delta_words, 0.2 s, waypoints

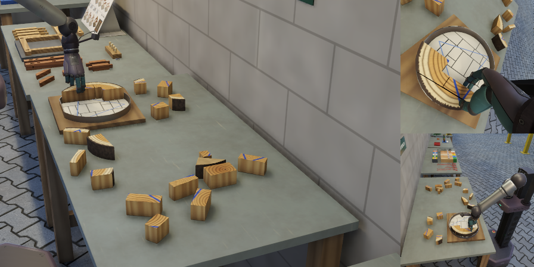R -480 811 2108, -12 94 31, 34 33 -88, 35, tips 15 22 124, 24 72 125, 7 72 125, -10 40 64, -21 39 58. Base. Camera 892, 0 44 90, 100 -1 0

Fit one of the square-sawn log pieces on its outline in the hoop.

R right 3 up 19 near 7 tipnear 9 tipright 4 open 13t500493500i500507500m500507500r500500500l500500500 B500500500
